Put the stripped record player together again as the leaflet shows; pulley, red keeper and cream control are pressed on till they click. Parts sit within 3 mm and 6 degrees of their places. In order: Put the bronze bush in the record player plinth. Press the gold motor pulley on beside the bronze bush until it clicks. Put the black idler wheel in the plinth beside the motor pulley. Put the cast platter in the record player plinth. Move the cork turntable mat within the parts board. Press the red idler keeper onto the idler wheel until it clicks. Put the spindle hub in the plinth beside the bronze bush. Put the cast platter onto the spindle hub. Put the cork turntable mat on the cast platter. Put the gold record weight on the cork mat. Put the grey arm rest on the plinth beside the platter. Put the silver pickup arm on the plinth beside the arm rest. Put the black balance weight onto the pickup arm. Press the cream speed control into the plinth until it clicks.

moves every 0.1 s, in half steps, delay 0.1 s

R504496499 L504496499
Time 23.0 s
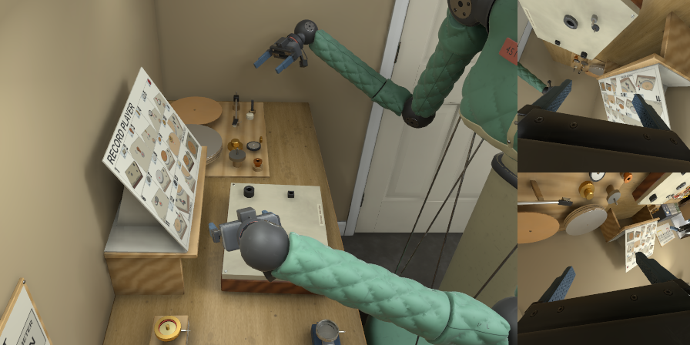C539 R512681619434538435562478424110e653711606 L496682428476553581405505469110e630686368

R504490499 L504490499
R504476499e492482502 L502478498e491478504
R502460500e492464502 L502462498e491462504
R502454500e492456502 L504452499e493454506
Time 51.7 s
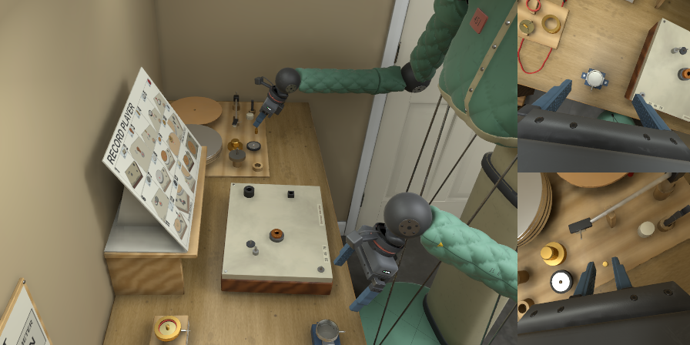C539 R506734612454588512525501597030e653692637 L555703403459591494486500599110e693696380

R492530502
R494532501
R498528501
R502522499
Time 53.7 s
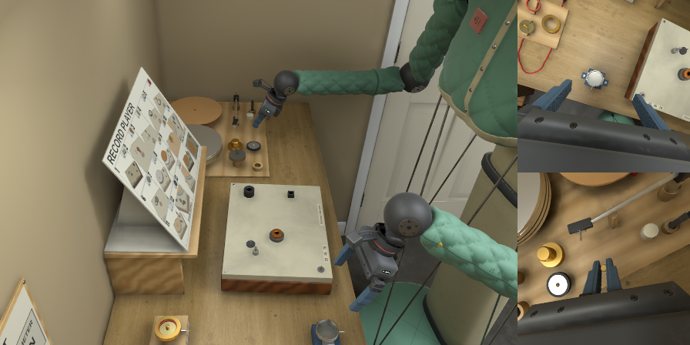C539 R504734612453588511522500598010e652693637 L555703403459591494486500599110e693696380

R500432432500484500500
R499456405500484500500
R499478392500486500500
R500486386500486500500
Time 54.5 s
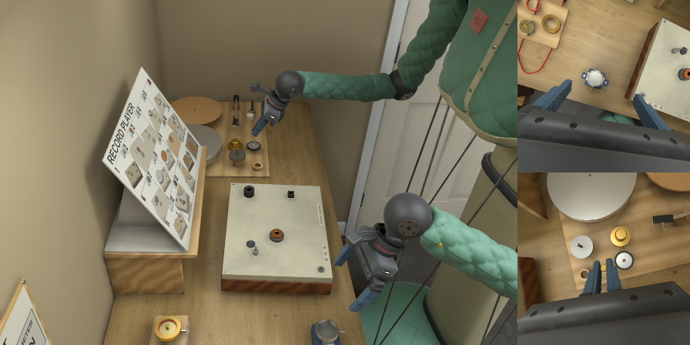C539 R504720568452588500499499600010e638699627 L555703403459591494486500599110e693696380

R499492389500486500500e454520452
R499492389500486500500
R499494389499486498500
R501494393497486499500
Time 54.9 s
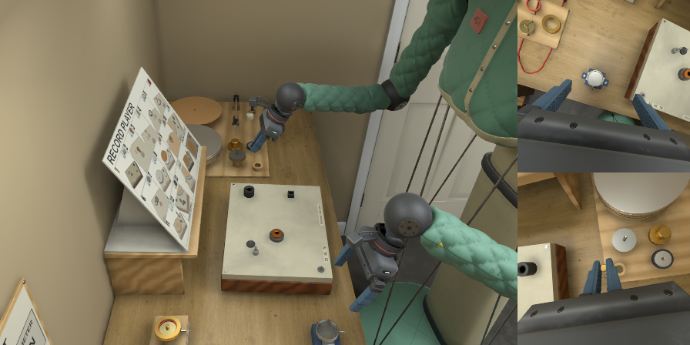C539 R503719543452588495488499599010e629703616 L555703402459591494486500599110e693695380

R502492390498486501500
R502492390500486500500
R500492391500486500500
R499492394498486501500
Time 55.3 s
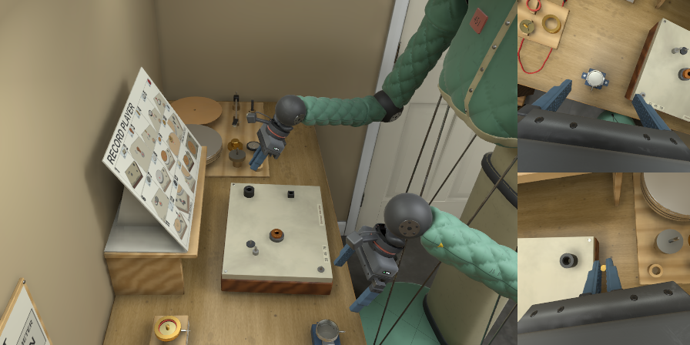C539 R503718521453588491479499598010e623706605 L555703402459591494486500599110e693695380

R500492391498486501500
R501494393500486500500
R500492391500486500500
R501492393498486501500
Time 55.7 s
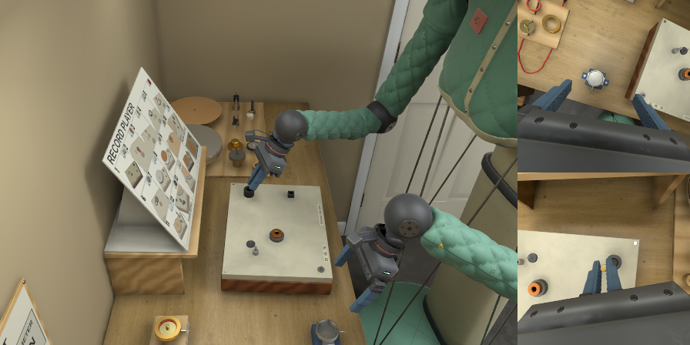C539 R502717494454588485468499595010e612709587 L555703402459591494486500599110e693695380

R500492391498486501500
R500494395500486500500e456496431
R501494393499486498500e458494430
R501496397497488499500e463492427
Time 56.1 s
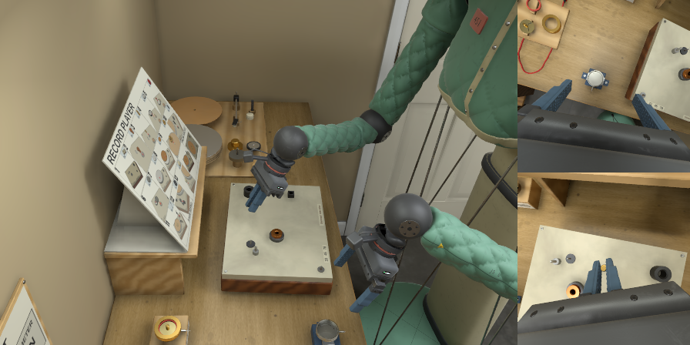C539 R502717472456588481459499591010e606709575 L555703402459591494486500599110e693695380

R502504415498490501500
R503512430498488501500
R502518458500490500500
R502516483500494500500
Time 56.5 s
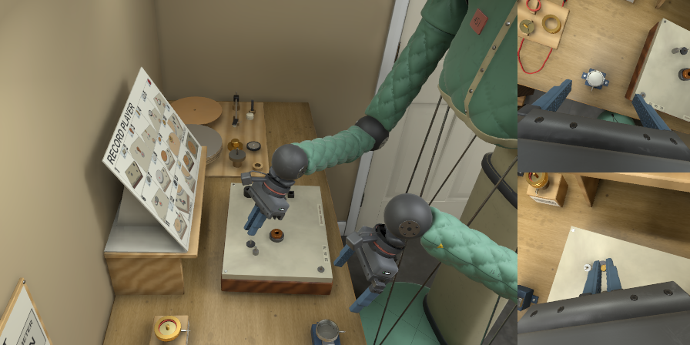C539 R502719454458588477451499587010e600708563 L555703402459591494486500599110e693695380

R501510497498496501500
R502502504
hold
hold
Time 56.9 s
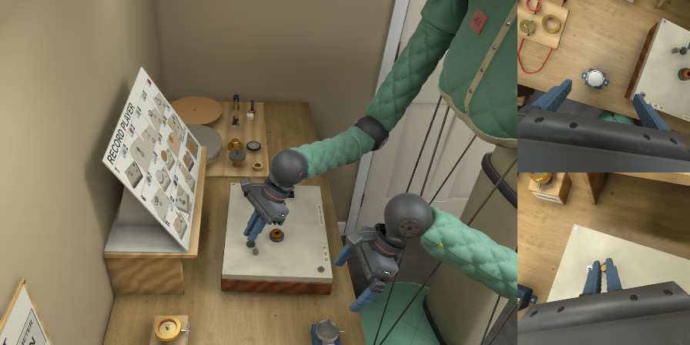C539 R502721453458588476449500586010e600707562 L555703402459591494486500599110e693696380

hold
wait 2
R500496504
hold
hold
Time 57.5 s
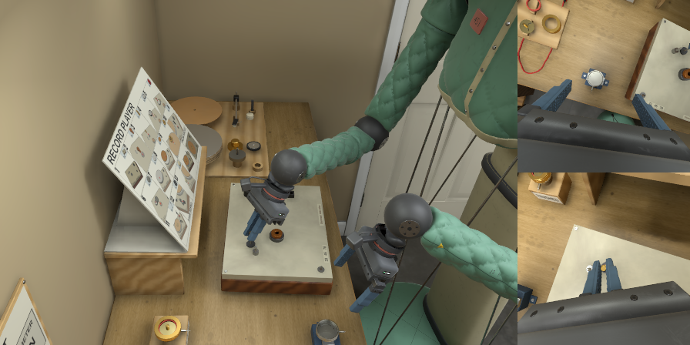C539 R502721453458588476449500586010e600707562 L555703402459591494486500599110e693695380

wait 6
R502498504
R502502504
R502504504
R502506504
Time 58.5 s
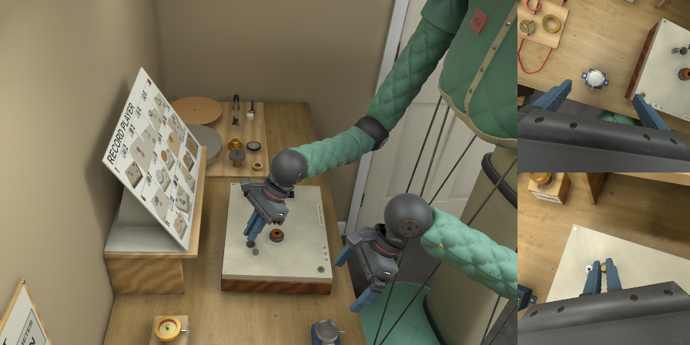C539 R502722453458588476449500586010e600708562 L555703402459591494486500599110e693695380

R504506503
R503506501
R501506502
R501506502
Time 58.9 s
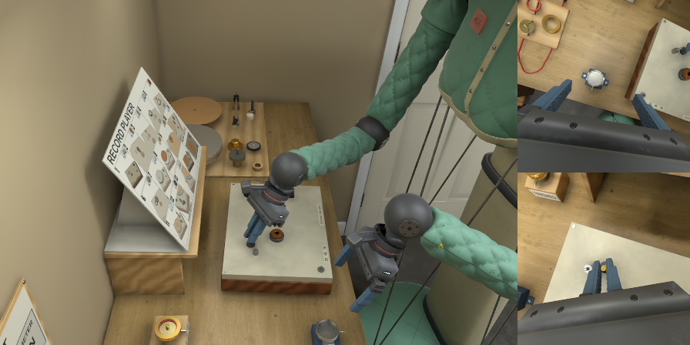C539 R502724453458588476449500586010e601708562 L555703402459591494486500599110e693695380

R501506502
R501506502
R501504502
hold
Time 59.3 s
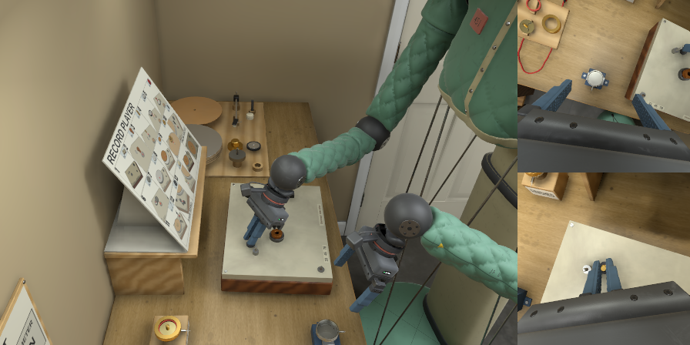C539 R502726453458588476449500586010e601708563 L555703402459591494486500599110e693695380

hold
R502504504
R502510504
R501514502
R501520502
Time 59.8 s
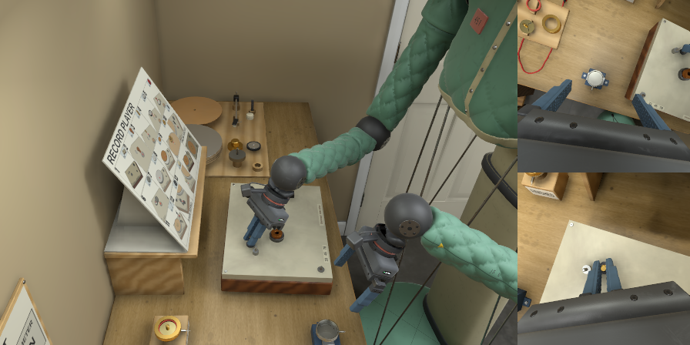C539 R502726453458587475449500586010e602708563 L555703402459591494486500599110e693695380

R501522502
R501524502
R501524502503500496500
R501522502
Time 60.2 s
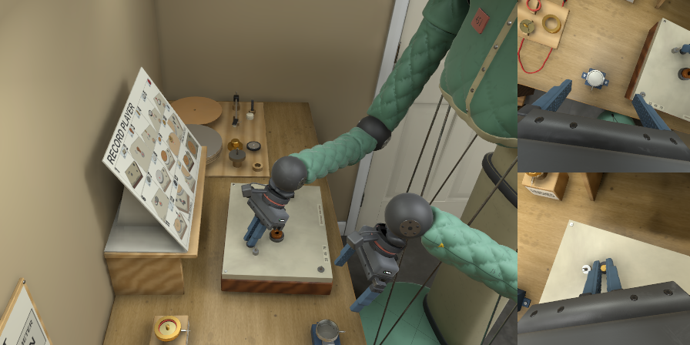C539 R502726453457587475449500586010e602708563 L555703402459591494486500599110e693695380

R501510502
R501500502
R501496502
R501494502
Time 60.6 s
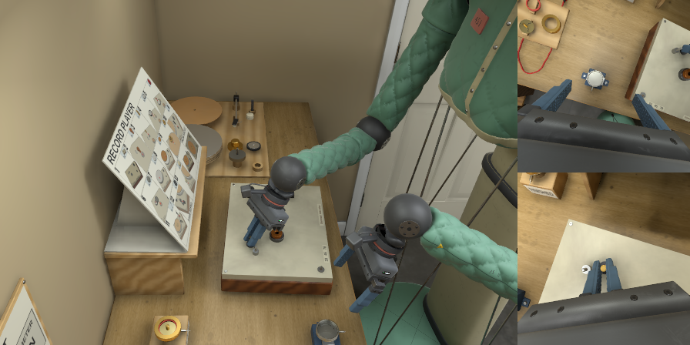C539 R502727453458588476449499586010e602708562 L554703402459591494486500599110e693696380

R501492502
hold
hold
hold
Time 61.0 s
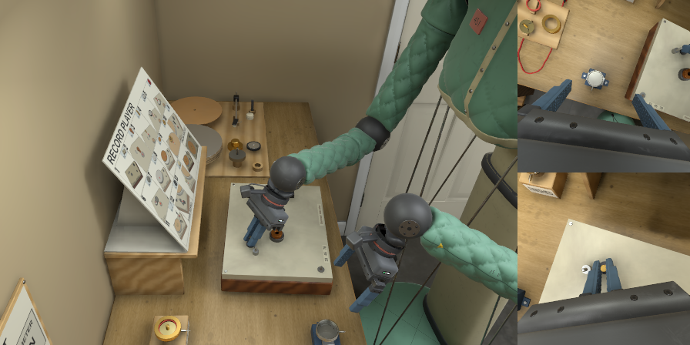C539 R502727453459588476449499586010e602708562 L555703402459591494486500599110e693696380

hold
R501496502
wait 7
R501498502500500500510
R501498502500500500509
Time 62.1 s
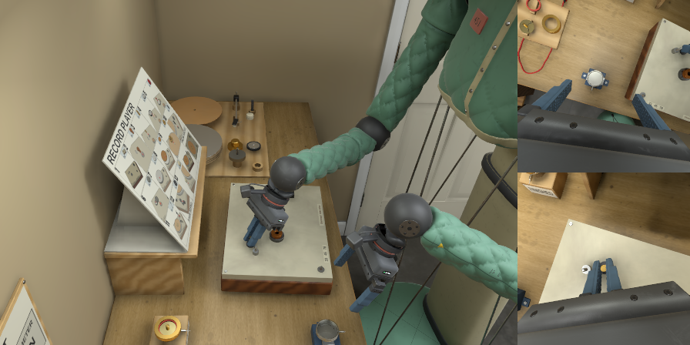C539 R502727453459588476449500586010e602708562 L555703402459591494486500599110e693695380

hold
hold
R502492504
R502468504
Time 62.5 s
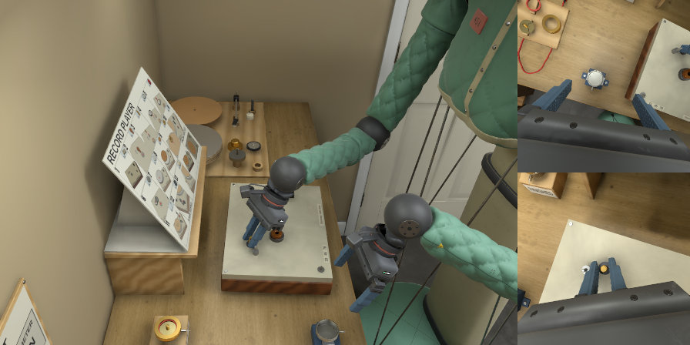C539 R502726453459588476449499586019e601708562 L555703402459591494486500599110e693695380

R503448510500502500508
R501446531500508500500
R501460561500514500500
R504480587500514500500
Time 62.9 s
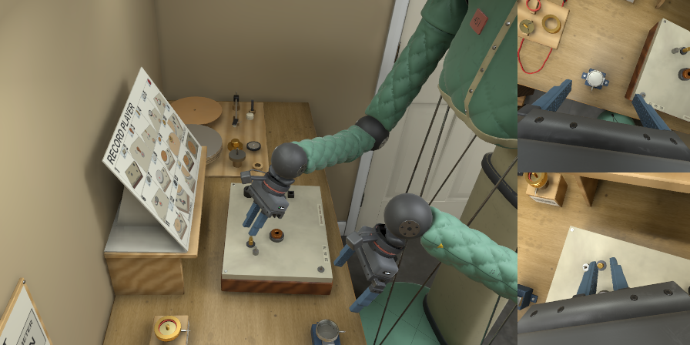C539 R502717458458588478453500588027e601708563 L555703402459591494486500599110e693695380

R503494607500512500504
R503502614500512500500
R503504614500514500505
R503506612500514500500
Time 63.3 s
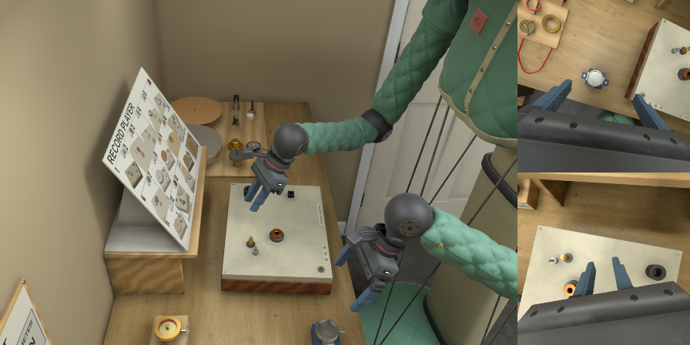C539 R502716484456588482463500593036e609709580 L555703402459591494486500599110e693696380

R502506613500514500504e529496571
R501506611500514500500e529494571
R502506613500516500504e533492566
R503506614500516500500
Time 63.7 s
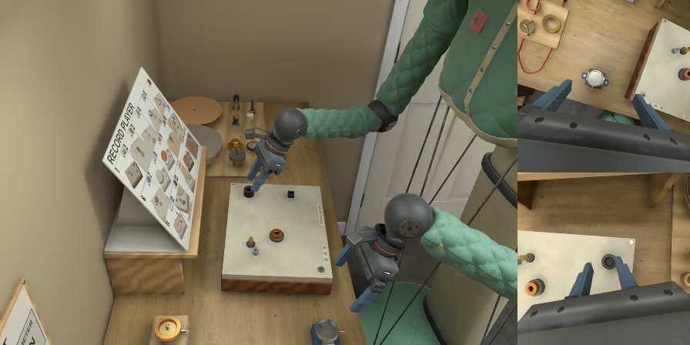C539 R502718506454588487472500596044e615709592 L555703402459591494486500599110e693695380

R503504612500514500504
R504506616500514500500
R503504614501514502504
R502506613501514502500
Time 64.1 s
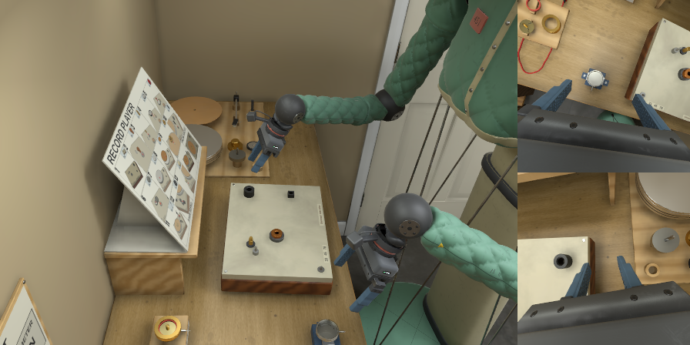C539 R503720533453588492484500599052e627705610 L555703402459591494486500599110e693695380

R503506614500514500505
R504506614500514500500
R503504614500516500504
R503506614502516499500
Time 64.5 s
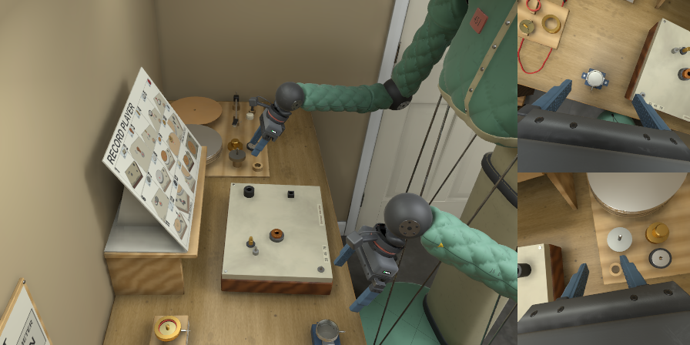C539 R503721555452588496493500600061e633702620 L555703402459591494486500599110e693695380

R503510612500514500504
R503520603500514500500
R504532591500514500505
R505544563501514502500
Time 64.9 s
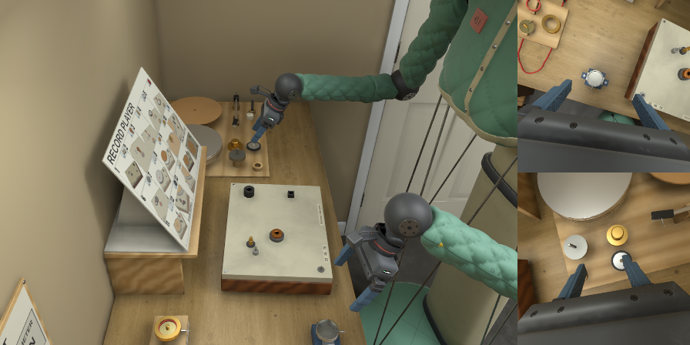C539 R504725579452588502505501600070e642697630 L555703403459591494486500599110e693695380

R503544535501512502500
R501532515502508499500
R502516504
R502508499
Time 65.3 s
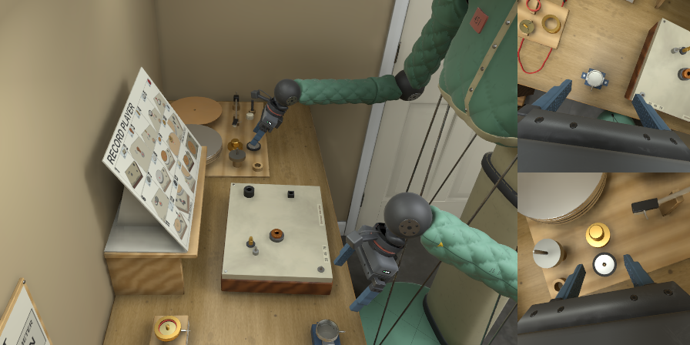C539 R504734586453588505512500599070e646697630 L555703403459591494486500599110e693695380

hold
hold
hold
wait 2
R501498497
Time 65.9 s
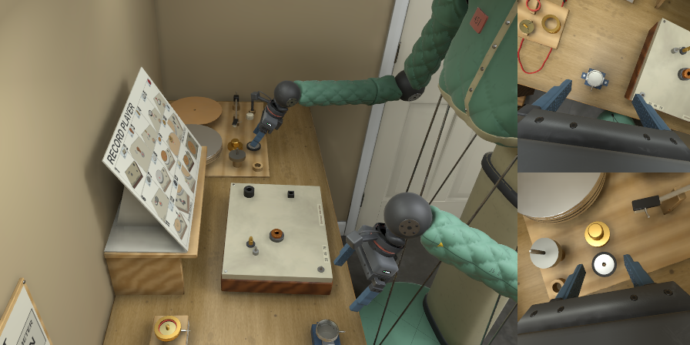C539 R504735586453588506512500599070e647697630 L555703403459591494486500599110e693695380

hold
hold
R503498501
R499508498500502500500
R495520498
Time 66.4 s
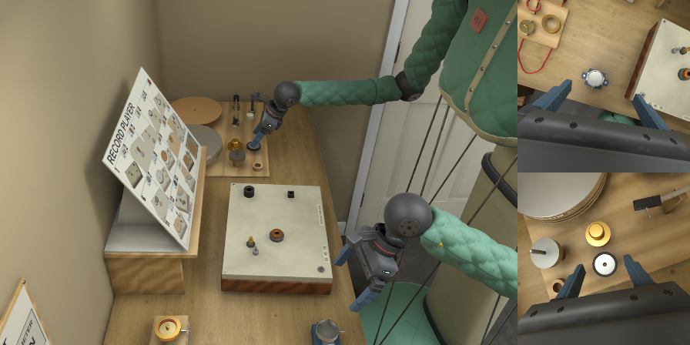C539 R504735586453588506512500599070e646698629 L555703403459591494486500599110e693695380

R495524498e493504495
R499524498e496502497
R502518499
R502510499
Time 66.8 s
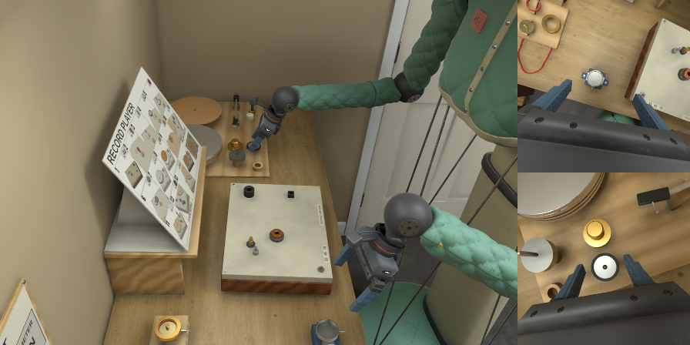C539 R502740586453588506513500599070e646698628 L555703402459591494486500599110e693695380

hold
hold
R502498499500500500460
R502498499500500500460
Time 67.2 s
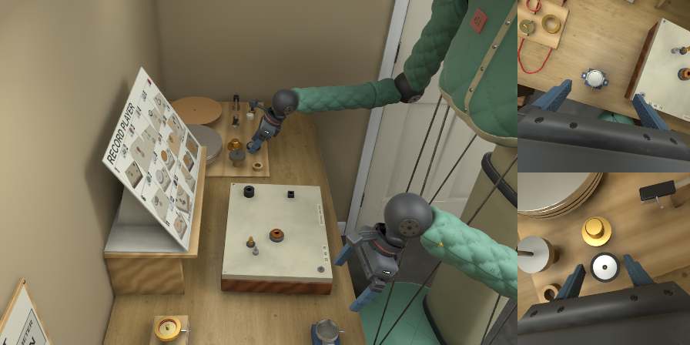C539 R502742586453588506513500599070e646699628 L555703403459591494486500599110e693695380

R503498501500500500460
R504498498498500501460
R502498499501500502490
R502498499500500500490
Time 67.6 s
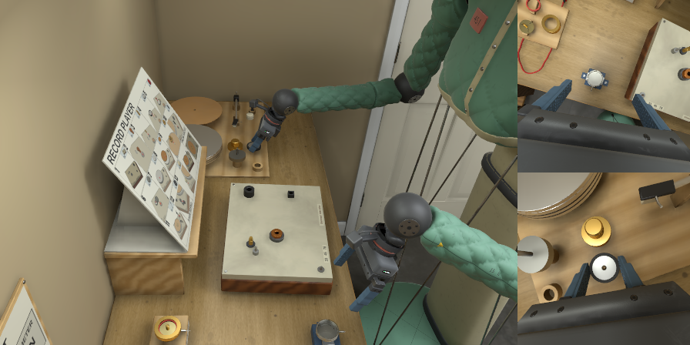C539 R503742586453588506513500599051e646699628 L555703403459591494486500599110e693695380

R502498499500500500490
hold
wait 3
R502472499500496500500
R503444496500492500500
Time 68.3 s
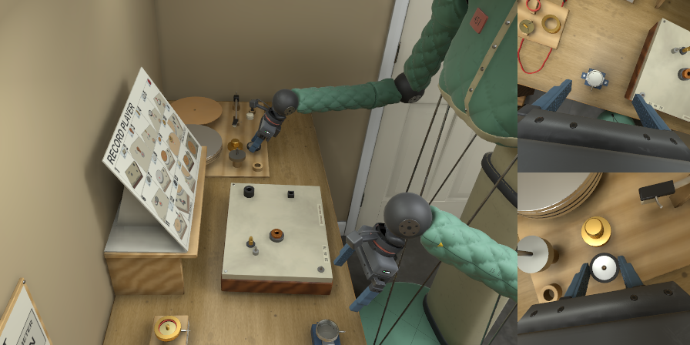C539 R503741586453588506513500599051e646698629 L555703403459591494486500599110e693695380

R501420486498484501500
R503412471500474500500
R502430440500472500500
R502456410500474500500
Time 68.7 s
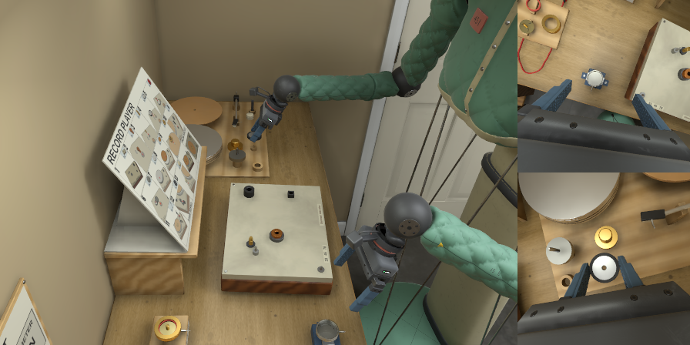C539 R503727582452588500501500600051e643695634 L555703403459591494486500599110e693695380

R502476394500476500500
R503486392500478500500
R504488389498478501500
R505490391498476501500
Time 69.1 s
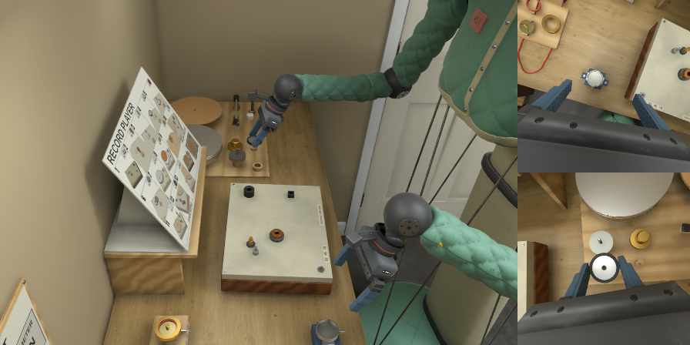C539 R503721561453588492482500598051e634697630 L555703403459591494486500599110e693695380

R504492393500476500500
R504492393500476500500
R505492391499476498500
R506492392499476498500
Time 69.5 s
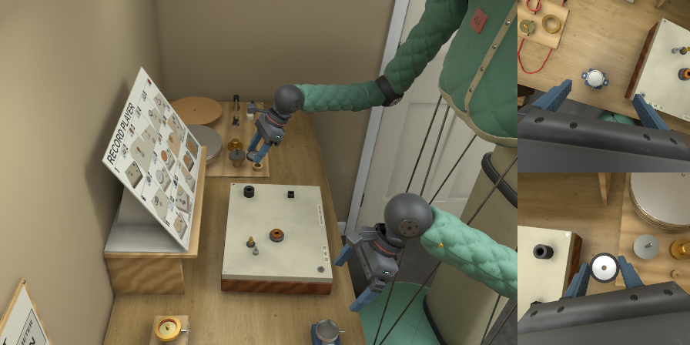C539 R503719536455588484465499594051e625700621 L555703402459591494486500599110e693695380

R505490391498476501500
R504492393498478501500
R504492393498478501500
R505490395500476500500
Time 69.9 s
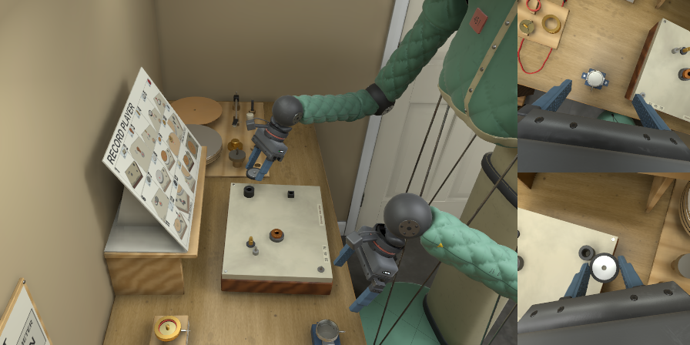C539 R504718509459588475447500585051e612704606 L555703402459591494486500599110e693695380

R507490394499476498500
R505490395499478498500
R504492393500476500500
R505492395498476501500
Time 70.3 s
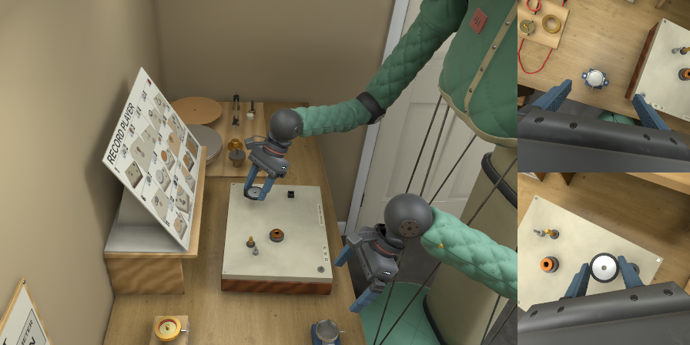C539 R504717488464588469434500576051e604704596 L555703402459591494486500599110e693695380

R506490397498478501500
R508490396498478501500
R505494400500478500500
R505498404500480500500
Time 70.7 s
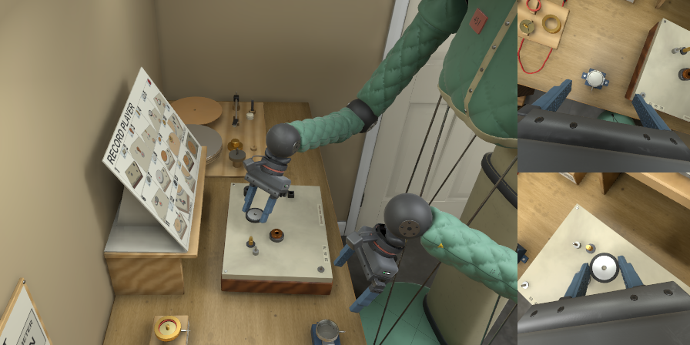C539 R505716464470588463422500563051e594704581 L555703402459591494486500599110e693695380

R506508419498480501500
R504516441498482501500
R502514470500486500500
R504512491499490498500
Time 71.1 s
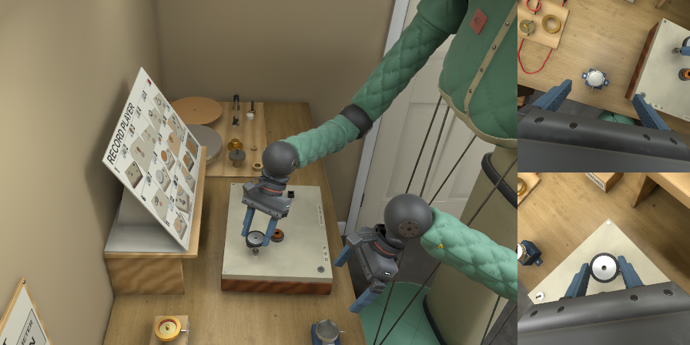C539 R506718446476588459414500551051e588702570 L555703402459591494486500599110e693695380

R503506501
hold
hold
hold
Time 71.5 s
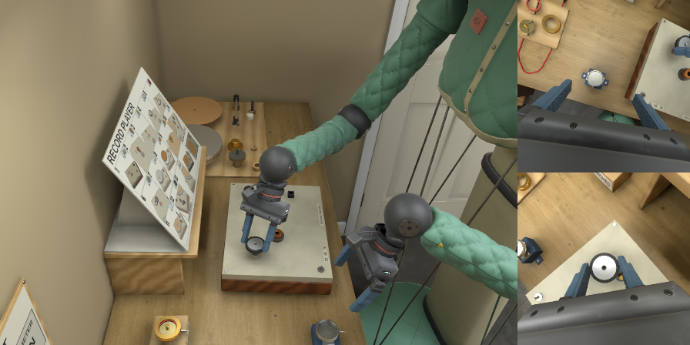C539 R506720445478588458412501547051e587702570 L555703402459591494486500599110e693695380

hold
hold
R502496504
R503496505
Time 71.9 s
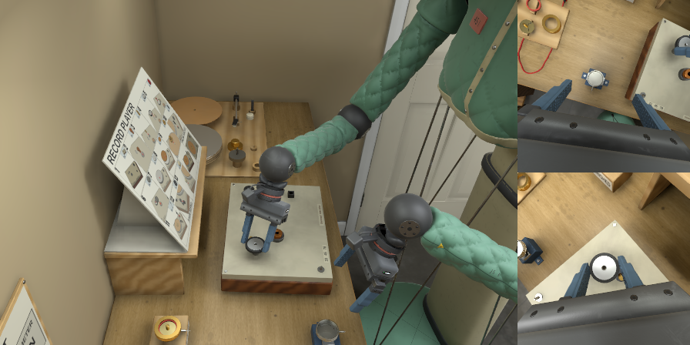C539 R506720444478588458412501547051e587702569 L555703402459591494486500599110e693695380

hold
hold
R501498502
hold
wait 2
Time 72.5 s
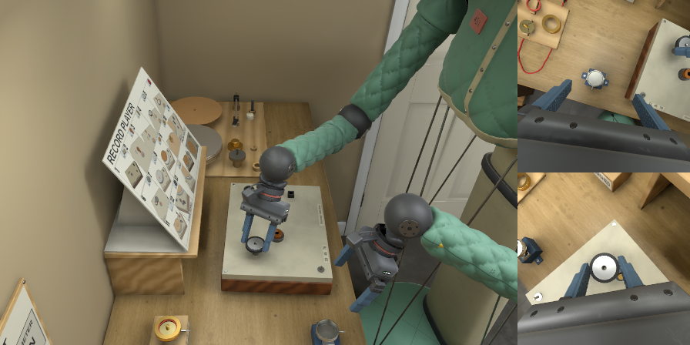C539 R506720445478588458412501547051e587702570 L555703402459591494486500599110e693695380

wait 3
R502498504501498502500
R503502505
R502504504
R502508504
R502508504
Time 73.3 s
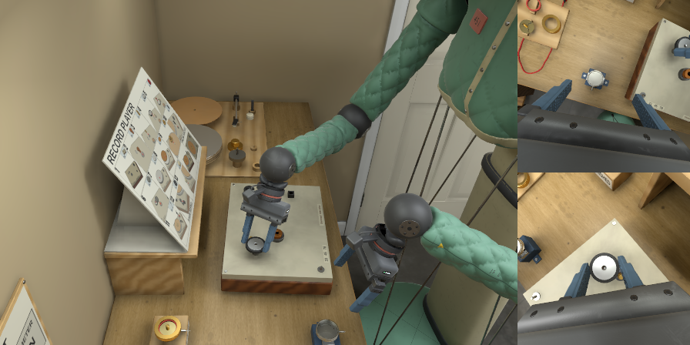C539 R506721445478588458411500546051e587702570 L555703402459591494486500599110e693695380

R502508504
R501510502
R500510500
R500506500
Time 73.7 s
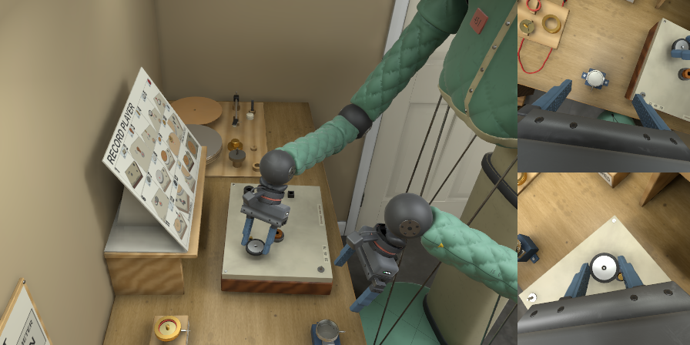C539 R506724445478588458411500546051e588702571 L555703402459591494486500599110e693695380

R500508500498500501510
R500506500498500501508
hold
hold
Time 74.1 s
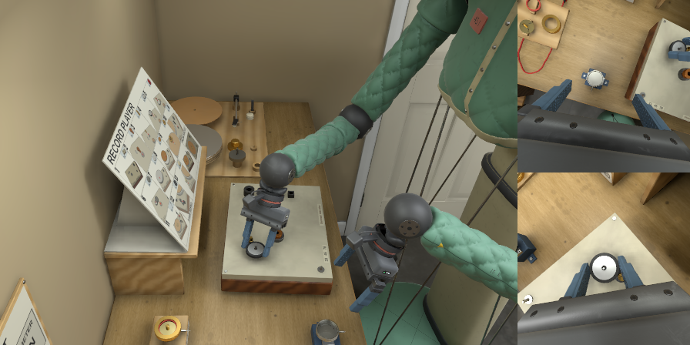C539 R506726445478588458411500546061e588702571 L555703402459591494486500599110e693695380

hold
hold
hold
R502496504
R502496504
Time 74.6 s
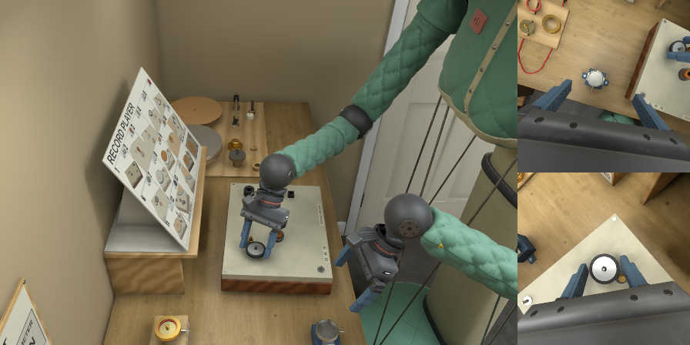C539 R506726445478588457411500546059e588702571 L555703402459591494486500599110e693695380

hold
hold
R500472504502502499500
R500450516502504499495
R494456551502506499500
